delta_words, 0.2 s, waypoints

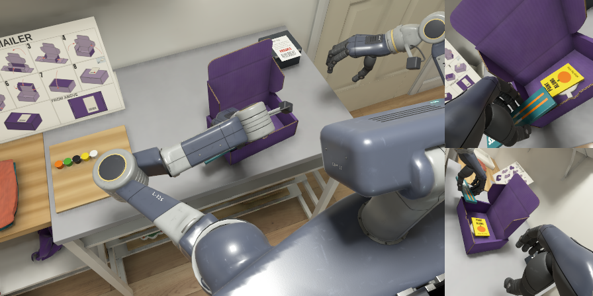R 318 699 712, -25 97 7, -93 -26 28, 58, tips 15 10 124, 21 83 125, 4 83 125, -12 84 122, -27 86 109. L 17 791 562, 0 100 0, 46 0 -89, 35, tips 14 -20 124, 21 -71 125, 4 -69 126, -12 -66 121, -27 -68 109. Base. Camera 1715, -2 83 56, 100 2 0

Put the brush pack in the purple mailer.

R up 1 tipaway 0 close 1t500501500i500499500m500500500r500500500l500500500 L right 65 down 8 away 71 cw 2 close 14t499487498i500501500m501511496r499501500l500500500 B500500500
